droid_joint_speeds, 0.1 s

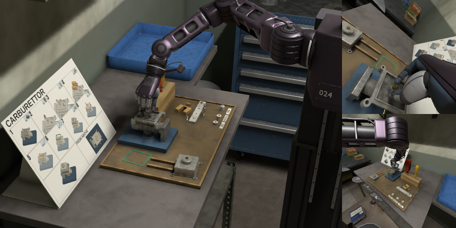R joints 85 134 -117 91 133 -37 -69, 109 -577 1024, 0 0 -100, 100 -6 0, 7, tips 12 26 105, 13 53 106, 6 37 62, -8 34 56, -18 33 50. Torso joints 818. Base. Camera 1548 127 2002, -78 -34 -53, -41 91 1

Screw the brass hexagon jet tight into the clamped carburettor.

[0.02, 0.00, 0.00, -0.01, 0.00, -0.03, -0.04, 0.91, 0.000, 0.000, 0.000, 0.000, 0.000, 0.000, 0.000, 0.000, 0.000, 0.000, 0.000, 0.000, 0.000, 0.000, 0.000, 0.000, 0.000, 0.000, 0.00]
